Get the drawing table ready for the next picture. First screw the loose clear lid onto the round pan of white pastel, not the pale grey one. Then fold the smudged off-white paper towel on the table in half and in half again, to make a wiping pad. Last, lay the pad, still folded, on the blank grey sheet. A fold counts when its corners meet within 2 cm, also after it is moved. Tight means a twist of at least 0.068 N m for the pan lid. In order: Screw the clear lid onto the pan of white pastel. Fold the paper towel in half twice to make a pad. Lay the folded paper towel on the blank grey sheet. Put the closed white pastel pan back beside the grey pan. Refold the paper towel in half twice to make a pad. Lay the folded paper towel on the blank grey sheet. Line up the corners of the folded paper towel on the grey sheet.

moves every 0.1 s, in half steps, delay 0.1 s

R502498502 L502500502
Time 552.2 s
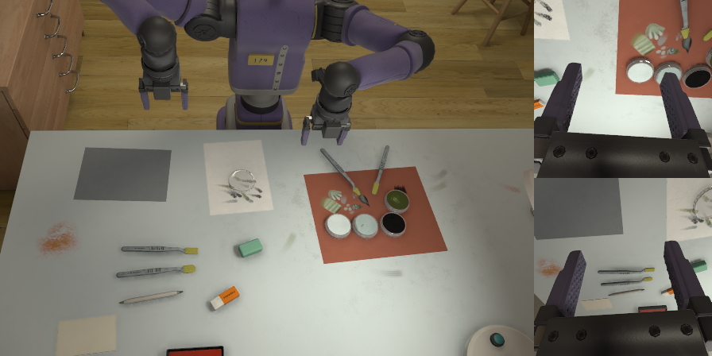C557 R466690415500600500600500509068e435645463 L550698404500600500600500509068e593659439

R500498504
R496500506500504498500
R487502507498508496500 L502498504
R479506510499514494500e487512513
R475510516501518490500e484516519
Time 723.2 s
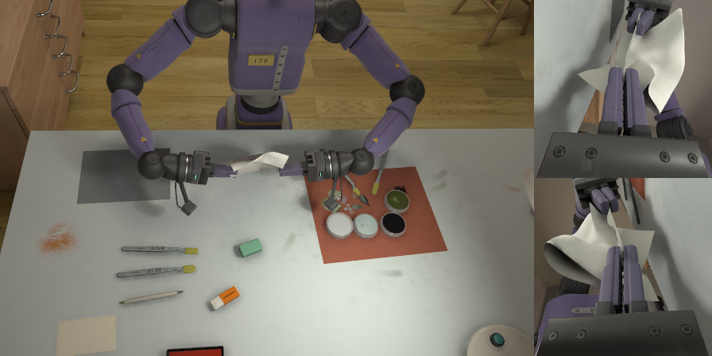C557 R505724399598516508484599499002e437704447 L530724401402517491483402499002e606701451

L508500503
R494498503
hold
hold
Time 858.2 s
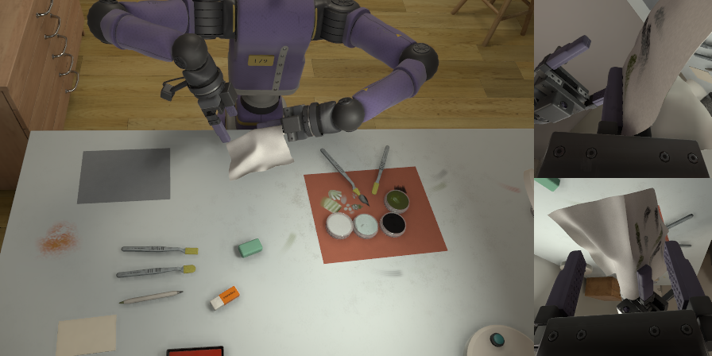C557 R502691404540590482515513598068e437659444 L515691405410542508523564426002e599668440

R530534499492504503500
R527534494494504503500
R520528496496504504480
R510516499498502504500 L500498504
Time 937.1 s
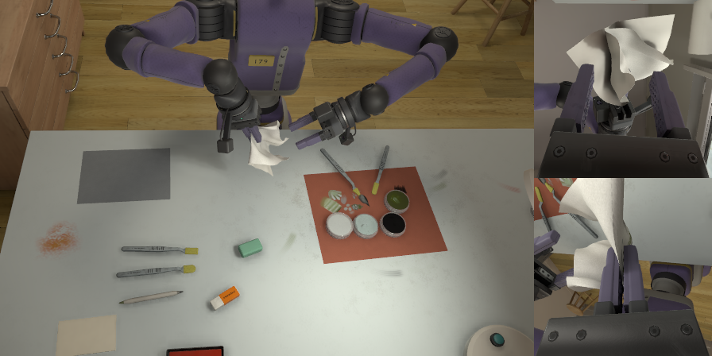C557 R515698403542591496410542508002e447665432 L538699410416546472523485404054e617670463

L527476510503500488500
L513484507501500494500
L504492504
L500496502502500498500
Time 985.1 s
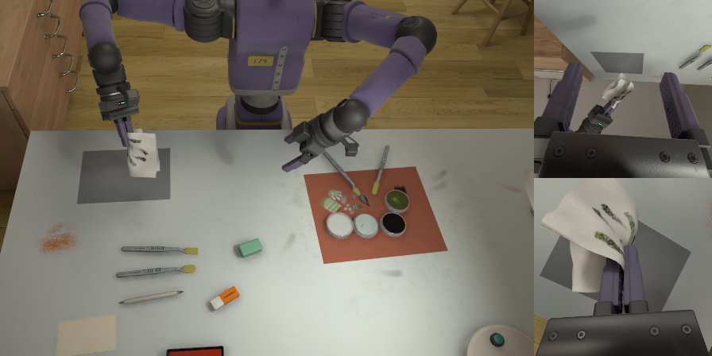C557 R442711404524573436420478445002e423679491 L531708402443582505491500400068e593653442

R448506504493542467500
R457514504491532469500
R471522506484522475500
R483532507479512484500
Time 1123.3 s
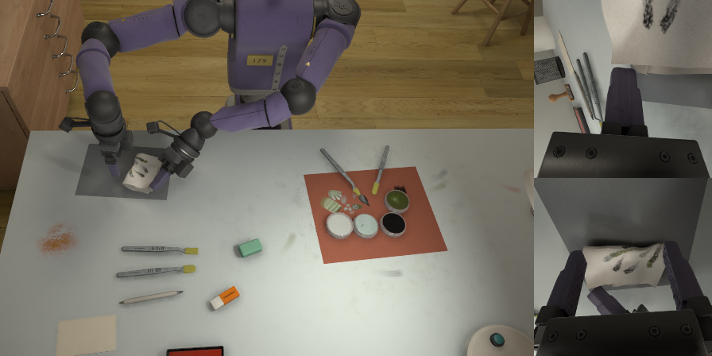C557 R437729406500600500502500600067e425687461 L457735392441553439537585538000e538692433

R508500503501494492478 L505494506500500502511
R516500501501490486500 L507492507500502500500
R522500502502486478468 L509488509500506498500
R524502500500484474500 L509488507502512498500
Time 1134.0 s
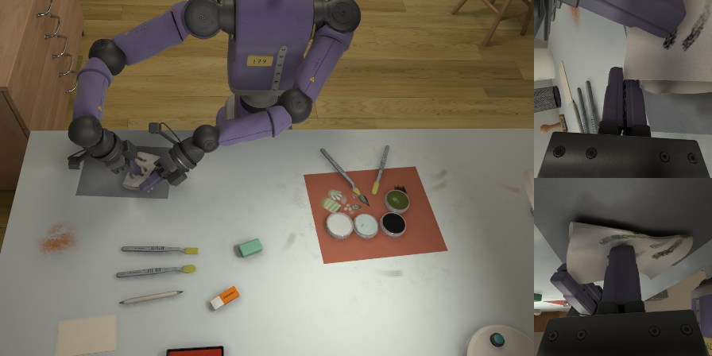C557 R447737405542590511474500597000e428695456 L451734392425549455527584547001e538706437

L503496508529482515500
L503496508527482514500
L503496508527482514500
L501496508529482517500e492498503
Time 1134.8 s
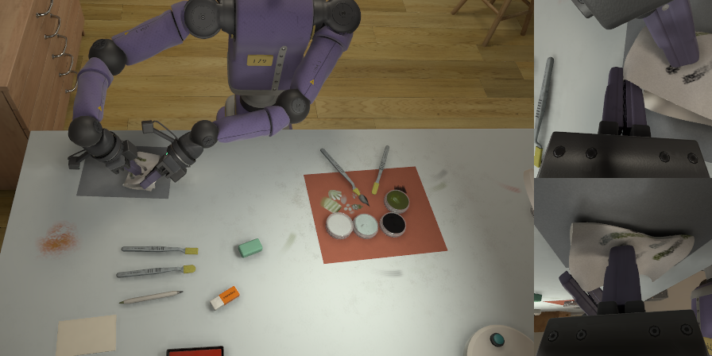C557 R447737405542590511474500597000e428695456 L451734393426551456491558581001e537708439

L503500506527482516500
L501500508527482518500e494502505
L501500508525482518500e496500502
R502500502 L503500506525482516500e496502504
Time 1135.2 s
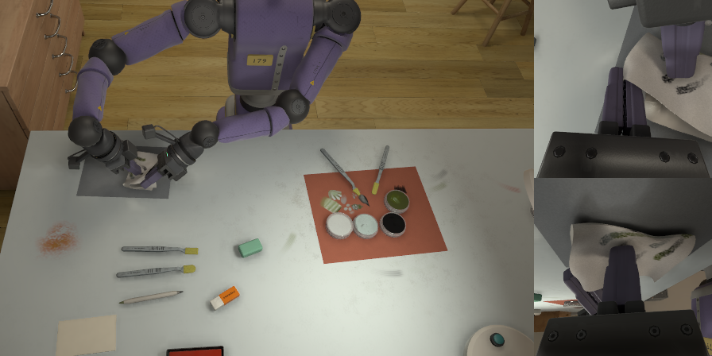C557 R447737405542590511474500597000e428695456 L451735394426550456473538588001e537709440

R502502502 L503502506527482518500
L501502506527482518500e494502503
R504502504 L501502506527482518500
R504502504 L501500506525482518500e494500503
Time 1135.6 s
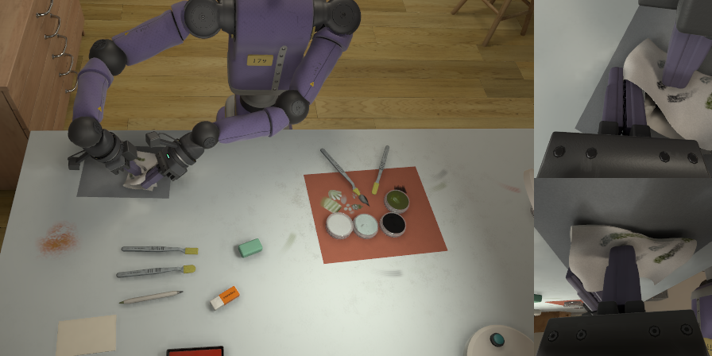C557 R447737404542590511474500597000e428695456 L451736394425549456456514589001e537711441

R502502504 L501500506519484514500
R502502504 L502500504513490509500
L502498504507496507500
hold
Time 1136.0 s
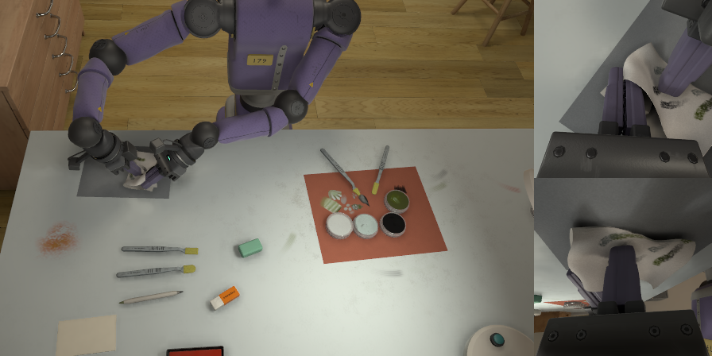C557 R447738405543590511474500597000e428695456 L451736395425548455449500586001e537711442

hold
R504502504 L504496502506496503500e497490494
R504504504 L506496501514492505500
R504506504 L506496499517488508500e497488492
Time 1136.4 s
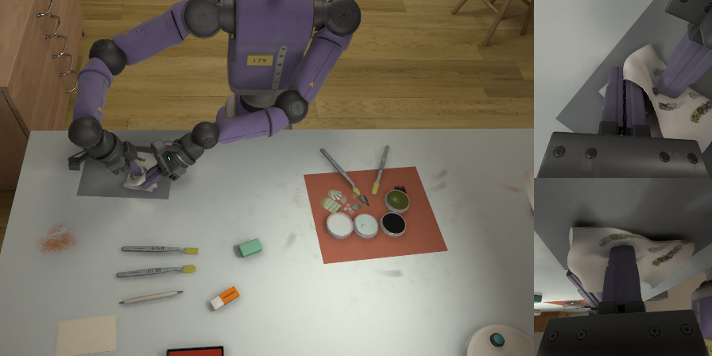C557 R447738405543590511474500597000e428695456 L451736394425549455446495584001e537711441

R504506504 L506496501521486508500
L506496501517490508500e497486494
L506496501512492505500
hold
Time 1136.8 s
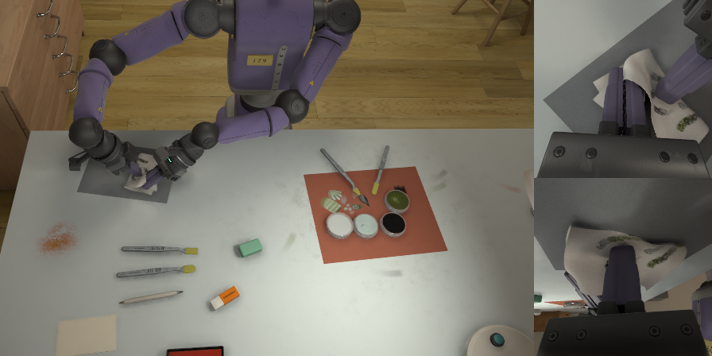C557 R447738404543590511474501597000e428695456 L451736394427552456440482578001e537709440

L504496502502498502500
hold
hold
R502500504 L504496502494504497500
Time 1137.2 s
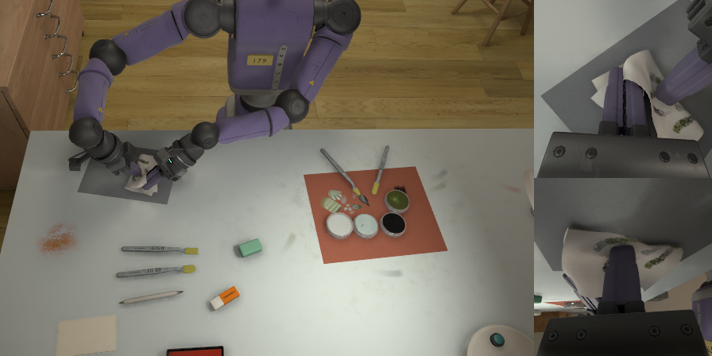C557 R447738404543590511474501597000e428695456 L451736394427551456440481578001e537709440

R502498504 L504494502489508493500
R504494504 L504496500481512488500
R504488504 L504496500475516486500
R502484504 L506494503475518486500
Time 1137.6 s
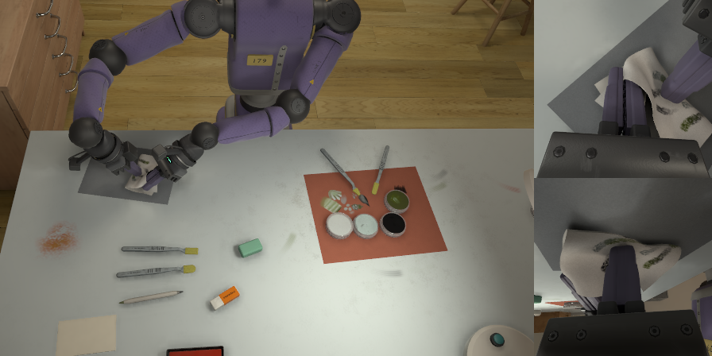C557 R447738405542590511474500597000e428695456 L451736393427551455445494583001e537708439

R502484504 L506496503475518486500
R500486504 L506496501473518484500
R498488504500502500500 L506494501473518484500
R494490505500504502500 L504494500475518484500
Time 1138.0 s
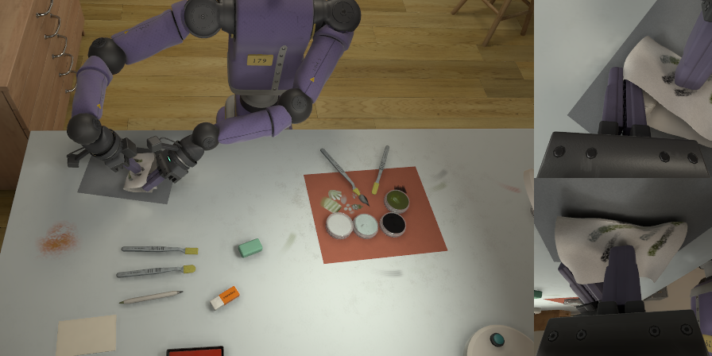C557 R446734405543590511475500597000e428694456 L452735392427551455460520589001e538704437

R487492507500504502500 L504496502475518486500
R483494509500506502500 L506496503473518486500
R483494511500506504500 L506494501475518484500
R483494511498506504500 L504494500475518484500
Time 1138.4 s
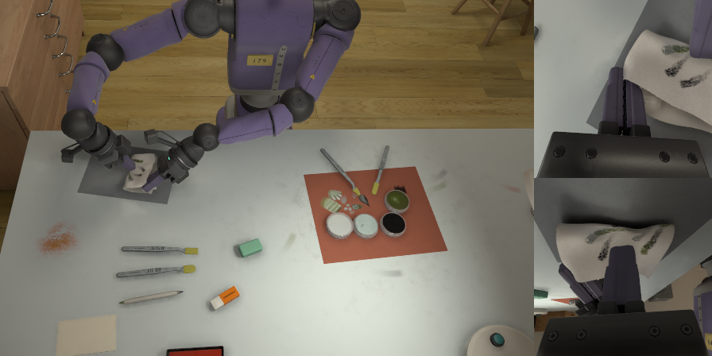C557 R442733406541591509479500598000e426692458 L452735391427551456476542588001e538701435

R483494509498506502500 L504496502473518484500
R487496507500506502500 L506496503473520484500
R493498507 L506494503475520486510
R497498506 L506496501475518486507
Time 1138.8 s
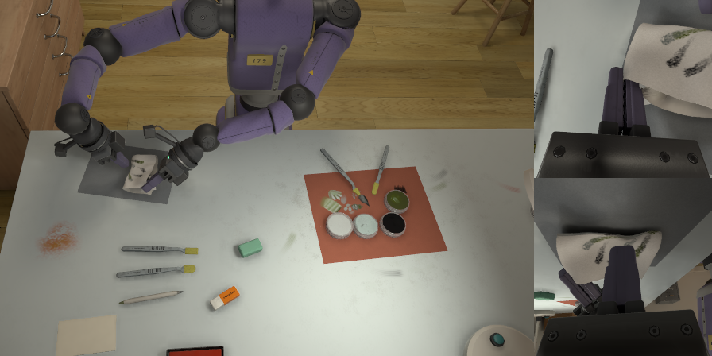C557 R439733407540591507482500598000e425690460 L453734391426551456495561579006e538698434

L504498502473518484504
L504496502473518484500
L506496503475518484509
L508498503475518486500
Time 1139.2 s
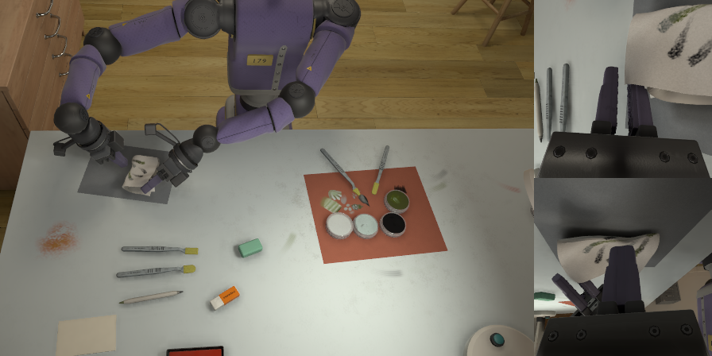C557 R439733407540591507482500598000e425690460 L453734390427552456514575565015e538695433

L508498503473518486500
L508498501473518486500
L508500499473516486500
L510498501475516488500
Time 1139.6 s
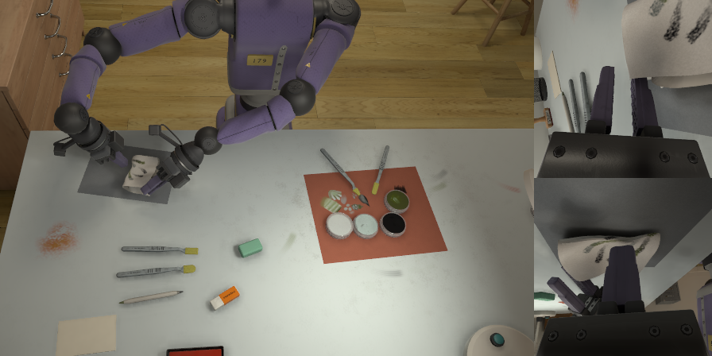C557 R439733407540591507482500598000e425690460 L453734388426551455530584545015e537693433

L514496503477516488500
L517494508483512490500
L519490512490506495500
L521488514492504495500
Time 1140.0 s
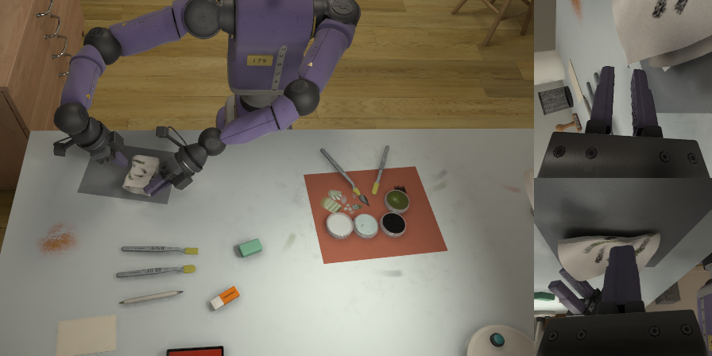C557 R439733407540591507482500598000e425690460 L456733389426550455540587531015e541691431

L519488514492504495500
L515490511496504498500
L511492509498502500500
L507496507498502500500
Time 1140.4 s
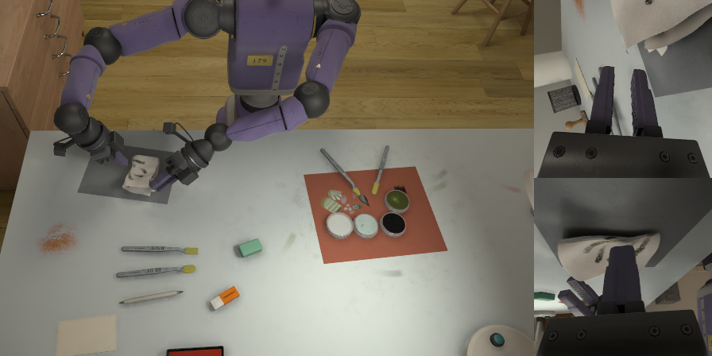C557 R439733407540591507482500598000e425690460 L459731390426550455542587526015e545691429

hold
hold
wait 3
R501498506
hold
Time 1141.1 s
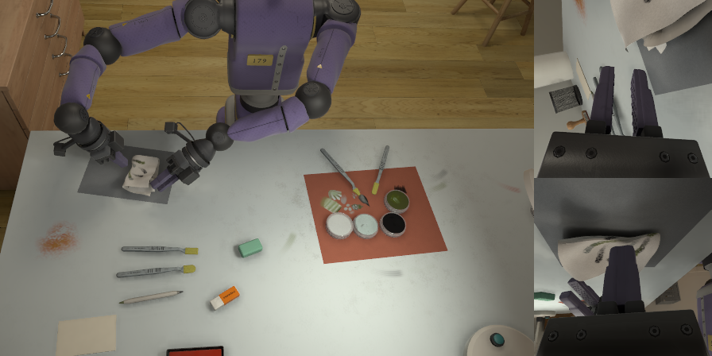C557 R439733407540591507482500598000e425690460 L459731390425550456543587526015e546690429

hold
hold
L504500504508498503504
L505500506519496508500
L507500509529494511500
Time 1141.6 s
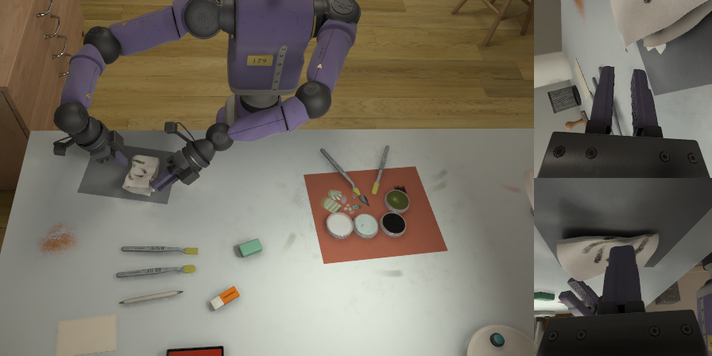C557 R439733407540591507482500598000e425690460 L459731390425551457541586530015e546690429

L509500511535492513509
L509500513539490513500
L509500513541490512500e494490497
L509500513539490511500e506512501
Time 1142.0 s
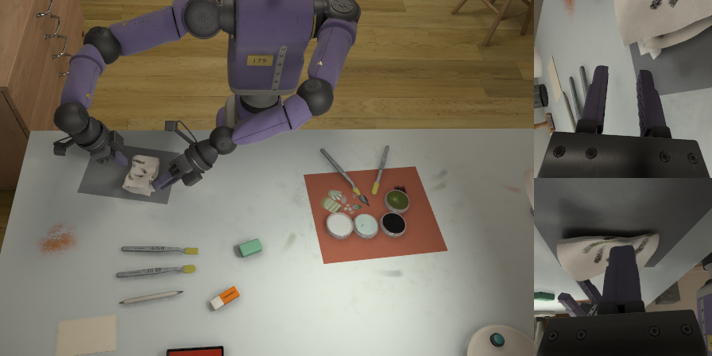C557 R439733407540591507482500598000e425690460 L460731391423554467530577556025e546686428

L509500517541490512506e510528501
L506502519541492512500
L505504516541490512505
L503504516541490510500
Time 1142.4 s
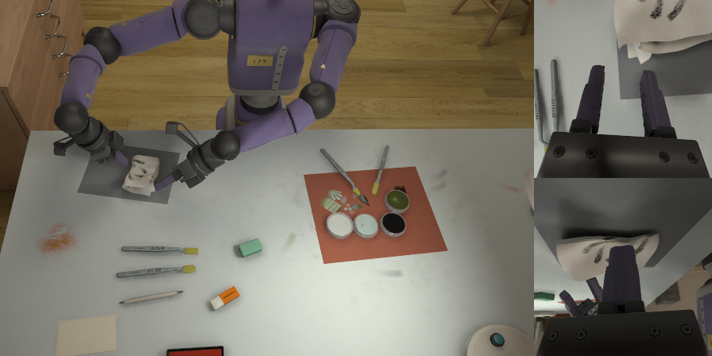C557 R439733407540591507482500598000e425690460 L461732393420556478519558579036e548692429

L503504516541490510506
L502504518541490510500
L503506516542490508509
L503506514542490506500
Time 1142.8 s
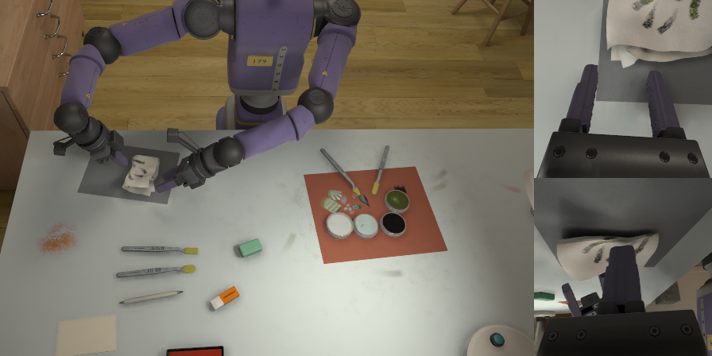C557 R439733407540591507482500598000e425690460 L461734396417555490509531595049e547697430

L503504514540492505500
L503502514534492505500
L503500512524494504500
hold
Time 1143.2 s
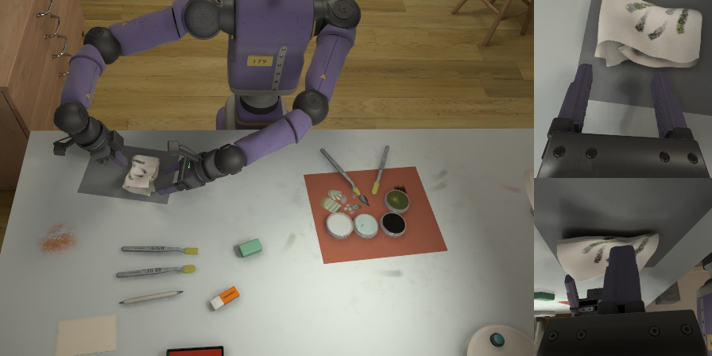C557 R439733407540591507482500598000e425690460 L461735398415553500502503600051e546699432

L504498504502500500500
L504498504
hold
hold
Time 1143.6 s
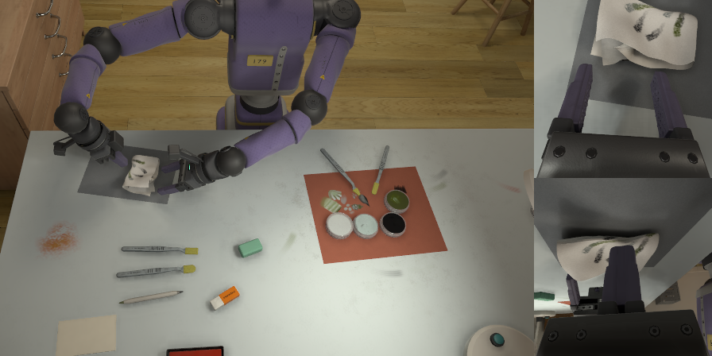C557 R439733407540591507482500598000e425690460 L461735398415553502502500600051e545700432

hold
L506496504
hold
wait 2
R502496500498496502510
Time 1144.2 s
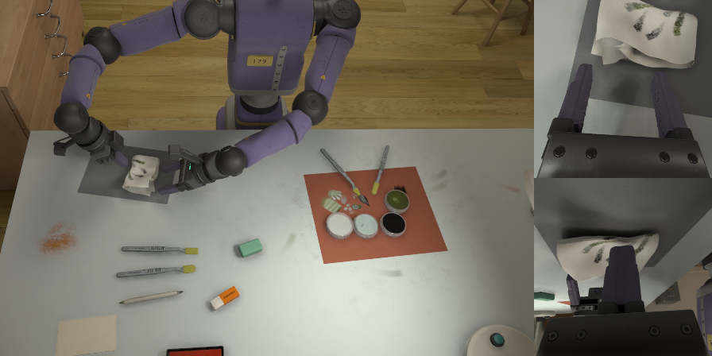C557 R439733407540591507482500598000e425690460 L461735398415553502502500600051e546699432

R498494496498492504509
R495492492497484508500
R493492485495476512506
R492490481495472512500
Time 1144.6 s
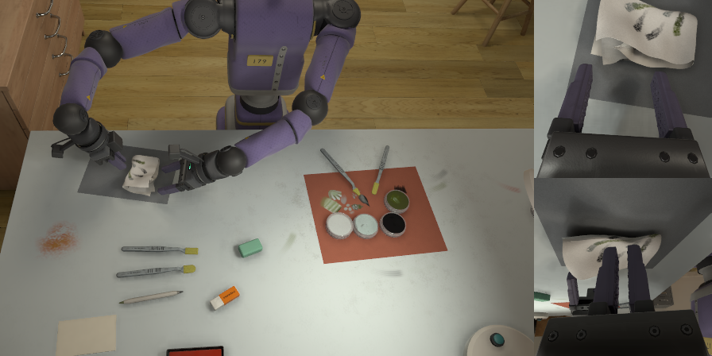C557 R438732405535593509473501596008e427692456 L461735398415553502502500600051e546699432

R490490481495470512516
R494490481495468512500
R500492482495468510511
R506494480495468508500
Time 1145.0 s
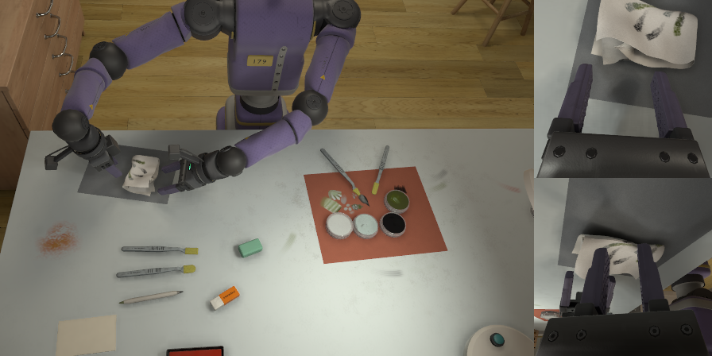C557 R436730400525596513451501587031e431693448 L461735398415553502502500600051e546699432

R512496481493468507512e519494467
R514496479494466505500e521492470
R514496479496466506511e525494468
R516498479496468506500
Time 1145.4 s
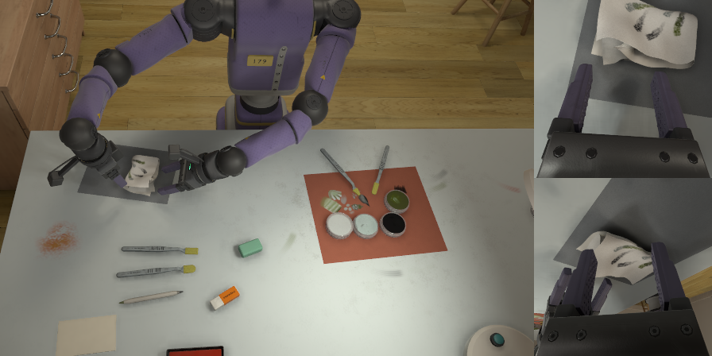C557 R438729394517597515430501571054e435691442 L461735398415553502502500600051e546699432

R516498479496468506508
R516500481498466504500
R517502485500466502500
R519506488504468498500
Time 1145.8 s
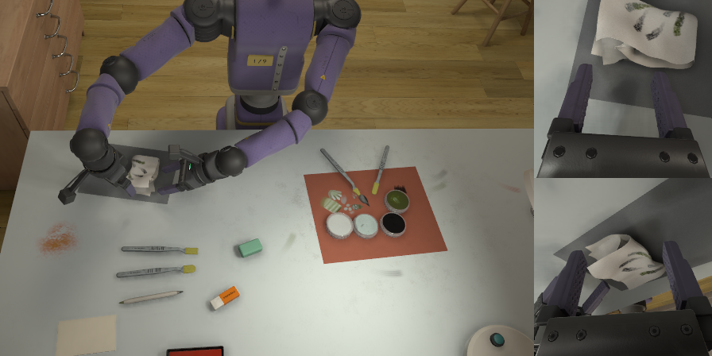C557 R441730389510598517414500551066e440691437 L461735398415553502502500600051e546699432

R521510490508468497500
R523512492510468497500
R521514494510470497500
R518520498510472497500
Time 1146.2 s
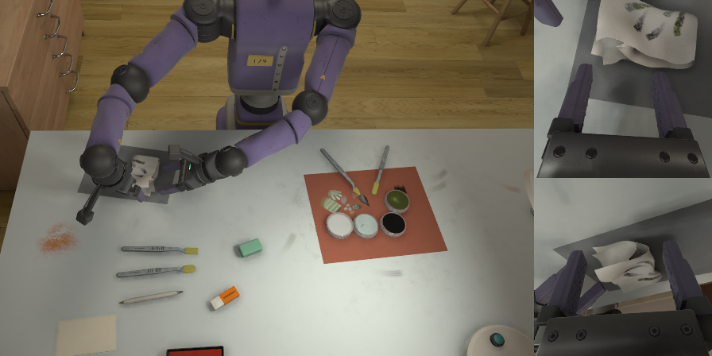C557 R445733385507597525404499528066e449689429 L461735398415553502502500600051e546699432

R516522503510474497500
R511516507508480499500
R509508513506488501500e575476468
R505502514502494500500e554482479
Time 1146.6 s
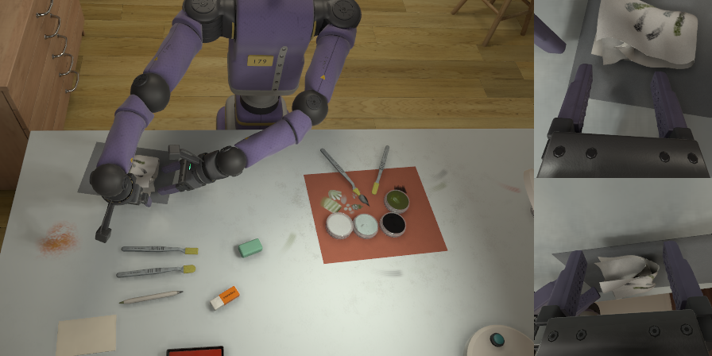C557 R447737384504594533401500512066e459687424 L461735398415553502502500600051e546699432

Re518496496
hold
hold
hold
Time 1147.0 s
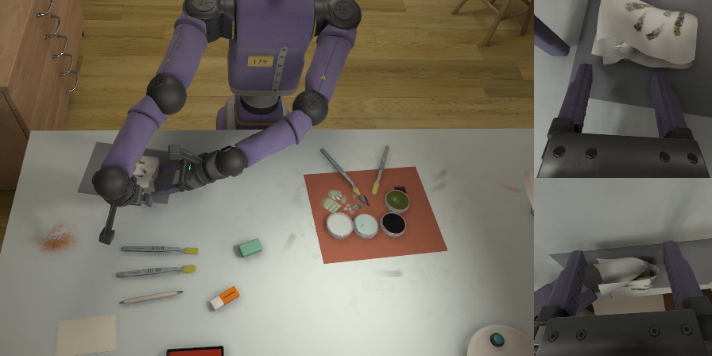C557 R447737384503594534400500509066e466684421 L461735398415553502502500600051e546699432

hold
Re477514508
Re469518511 L503496506500500500496
R503494510498504500500e464518517 L503496506502498500500
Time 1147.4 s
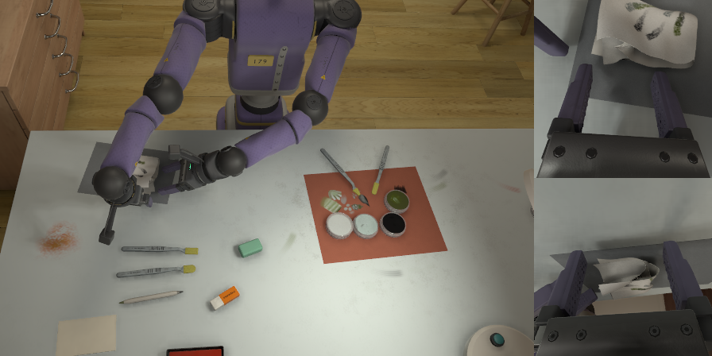C557 R447737384503594534400500509066e463686422 L461735398415553502502500600051e545699432

R505488510494508501500e450520520 L508494505506494499500
R503480514490512503500 L514490503512488499500
R503470516486520503492 L518488502518484500495
R505468516484526503500 L520488504522480498500
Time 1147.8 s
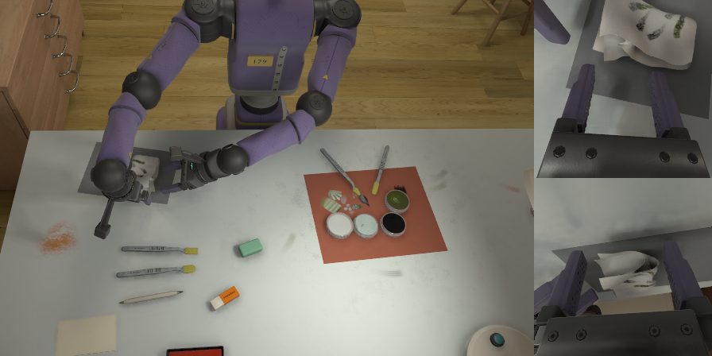C557 R446733385504596527402499519066e449690430 L463734398416554500494491599042e549698430

R507474517486530503483e459496529 L522488502522478498500
R507480517488532505500e468494525 L522488502522478498500
R507484517488532505492e472494524 L520486502522478500496
R509486517490534503500e476494522 L518488502524478500500
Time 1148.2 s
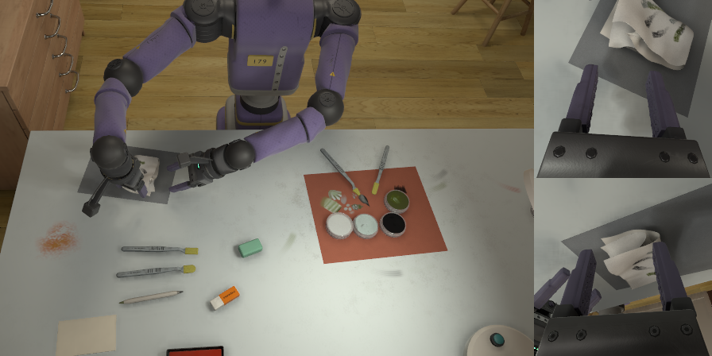C557 R447729388505599515409499542041e439689437 L467732397417555495477474594038e555693428

R509488517490534503493 L516490501524478500500
R509492515492534503500 L510492501522478502500
R511494515496536504495 L504494498524478502500
R511496513497536506500 L502496498524478502500
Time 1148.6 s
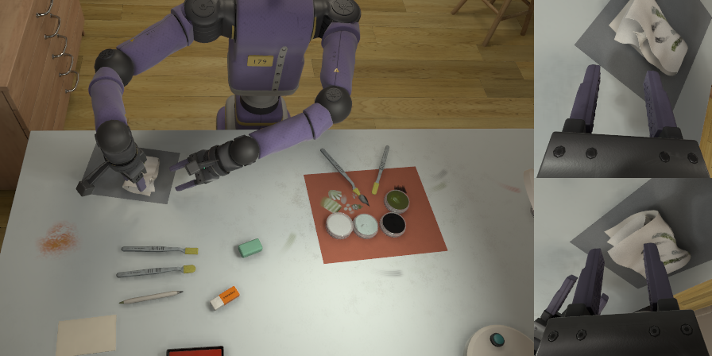C557 R449727391506600508424499565029e435689442 L469731396417556491462457582038e557690427

R513498515497536506494 L502498500524476504496
R513500515500536504500 L500498500522478504500
R513498513500536504494 L500498500522478504500
R513498513498536504500 L500496500524478506500
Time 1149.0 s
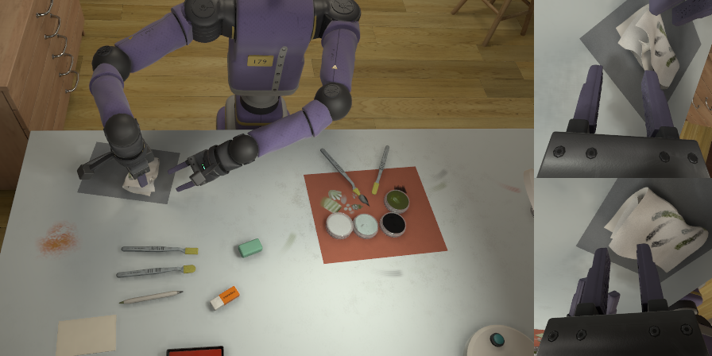C557 R451727394503600505445497584017e433689444 L469731395418555487450442565034e556687427

R513500515498536504494 L500496500524478506500
R513500515498536504500 L500498500524478506500
R513498513498534504497 L500496500522478506497
R513498513498534502500 L502496500522478506500
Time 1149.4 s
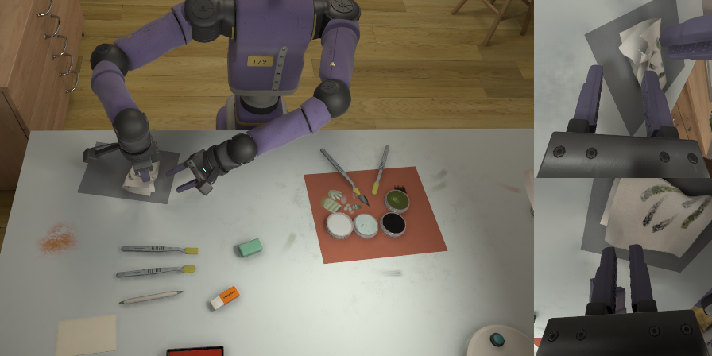C557 R454728396501600502470498595006e432689446 L468730394418554483444429544034e555684426

R513498515498536502494 L502496500524478506500
R513500515498536502500 L500498500524478506500
R513504513498536502500 L500498500523478508500
R511508509498536502500 L500496500521478508500
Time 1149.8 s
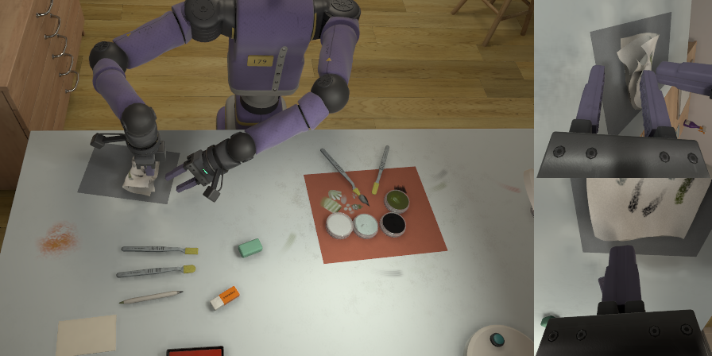C557 R456728399500600500498500600000e431689448 L468730393418554478443420520031e553681427

R511512507498534502500 L500496500519480508500
R509512507500526500500 L502498500516486505500
R507508507500516500500 L502498502512490503500
R506504504500510500500 L502496502506494503500
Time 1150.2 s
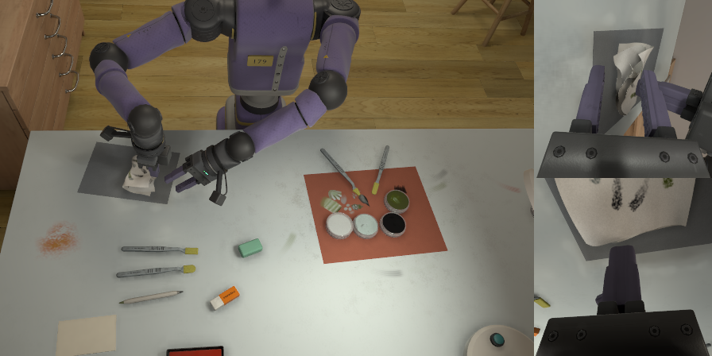C557 R458731400500600500518500598000e431691448 L468730392419553475445417502031e551679427

hold
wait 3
L501498506
R500498502 L499498506
hold
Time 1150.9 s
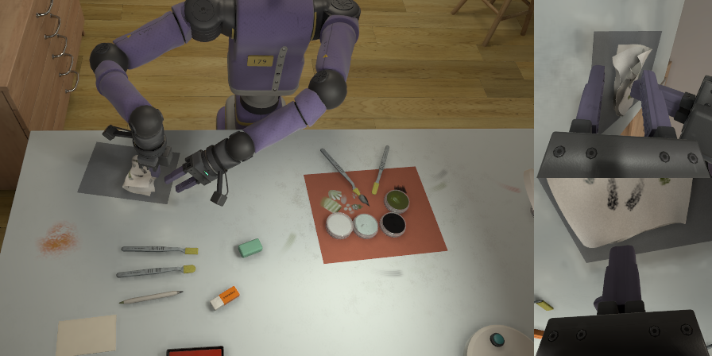C557 R458731400500600500520500598000e431691448 L468730392419553475445416502031e551679427

R502498502 L502498504
hold
hold
R502498498
R502500496
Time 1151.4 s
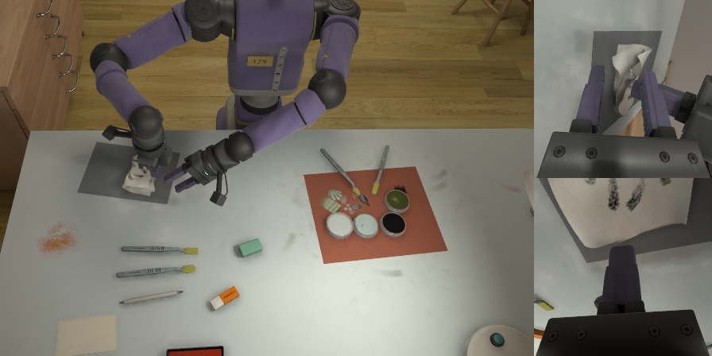C557 R458731399500600500520500598000e431691448 L468730392419553475445416502031e551679427

R502504496
R502506498
R500508502
R500510502
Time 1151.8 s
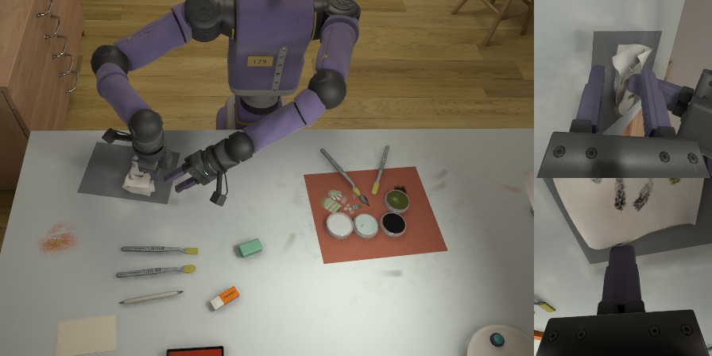C557 R458733398500600500520500598000e431691448 L468730392419553475445416502031e551679427

R502512502
R502512502
R500510502
R500510502
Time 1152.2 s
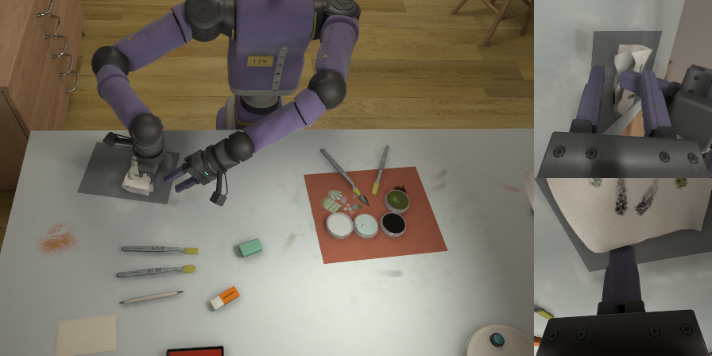C557 R458736398500600500520500598000e432692448 L468730392419553475445416502031e551679427

R502508502
R502504504
hold
hold
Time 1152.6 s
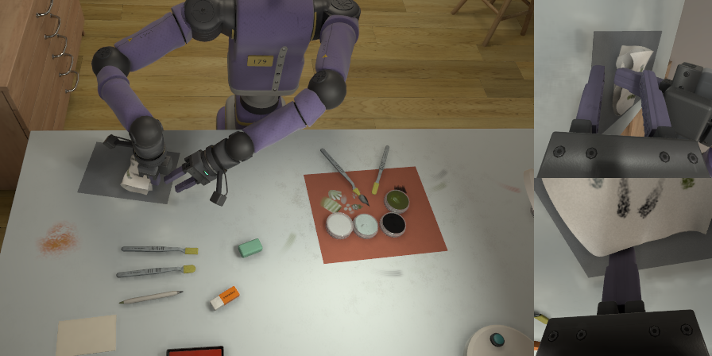C557 R458737398500600500520500598000e431693448 L468730392419553475445416502031e551679427

R502498502
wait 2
R502500502
hold
R502502502
R502504500
R502504500
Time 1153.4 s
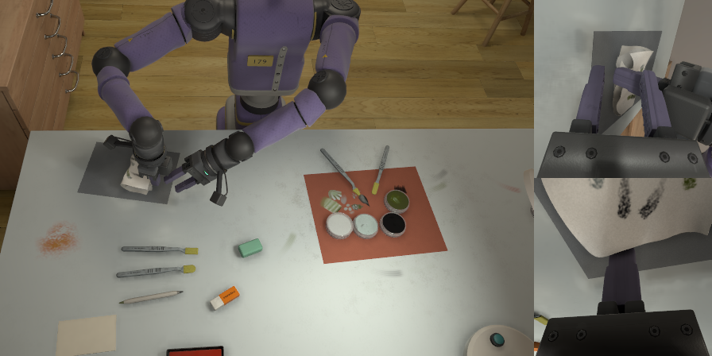C557 R458738398500600500520500598000e432693448 L468730392419553475445416502031e551679427

R502504500
R502504502
R502502502
hold
